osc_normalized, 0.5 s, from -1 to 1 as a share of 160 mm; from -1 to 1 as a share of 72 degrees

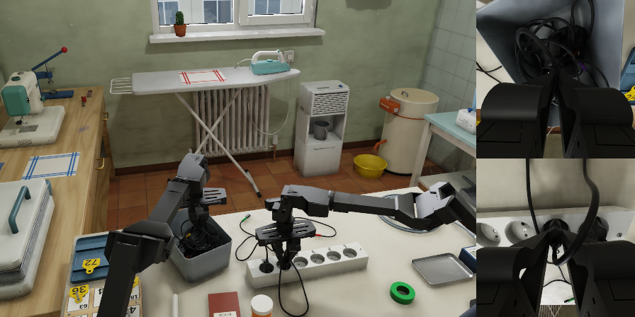R 393 -21 56, 0 -1 -100, 7 100 -1, 13. L 534 171 109, 2 -1 -100, 15 99 0, 0. Camera -299 346 789, 83 -28 -48, -32 -95 1

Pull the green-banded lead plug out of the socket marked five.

[0.000, 0.000, 0.000, 0.000, 0.000, 0.000, 0.92, 0.193, 0.012, -0.141, -0.078, -0.029, 0.818, 1.00]
